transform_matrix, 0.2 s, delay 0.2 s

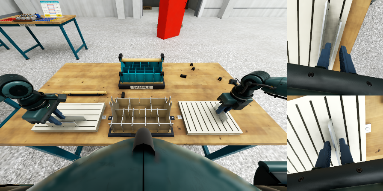R 396 -412 63, 1 0 -100, 1 -100 0, 20. L 327 380 98, 0 0 -100, -100 0 0, 20. Base. Head 0 48. Camera 108 0 507, 67 0 -74, 0 -100 0
right matrix: 1.000 0.008 0.007 0.396 0.008 -1.000 -0.002 -0.412 0.007 0.002 -1.000 0.063; gripper: 0.020
left matrix: 0.002 -1.000 0.000 0.327 -1.000 -0.002 -0.003 0.380 0.003 0.000 -1.000 0.098; gripper: 0.020
base: 0.000 0.000 0.000
head: -0.001 0.837

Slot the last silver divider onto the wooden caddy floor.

right matrix: 1.000 0.008 0.007 0.396 0.008 -1.000 -0.001 -0.412 0.007 0.001 -1.000 0.063; gripper: 0.000
